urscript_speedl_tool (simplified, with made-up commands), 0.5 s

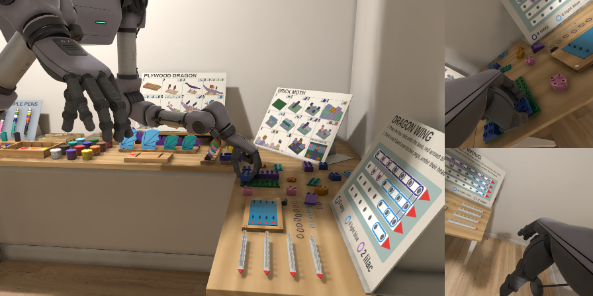R -198 107 551, 0 100 0, 88 0 -48, 96, tips 15 -12 123, 26 105 124, 5 106 125, -16 106 122, -40 102 103. L 74 379 1147, 1 100 -2, -99 1 10, 25, tips 14 -26 124, 22 -66 125, 5 -67 125, -12 -42 56, -28 -40 51. Base. Camera 414, 0 25 97, 100 1 0

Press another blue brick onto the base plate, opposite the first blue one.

right: speedl(in_tool([0.000, 0.000, 0.000, 0.00, 0.00, 0.00]), a=5)
right: rq_move(0)
right: set_thumb([0.000, 0.000, 0.000])
right: set_index([0.000, 0.000, 0.000])
right: set_middle([0.000, 0.000, 0.000])
right: set_ring([0.000, 0.000, 0.000])
right: set_little([0.000, 0.000, 0.000])
left: speedl(in_tool([-0.003, -0.001, 0.005, 0.01, -0.02, 0.00]), a=5)
left: rq_move(227)
left: set_thumb([0.000, 0.000, 0.000])
left: set_index([0.000, 0.000, 0.000])
left: set_middle([0.000, 0.000, 0.000])
left: set_ring([0.000, 0.000, 0.000])
left: set_little([0.000, 0.000, 0.000])
set_base([0.000, 0.000, 0.000])
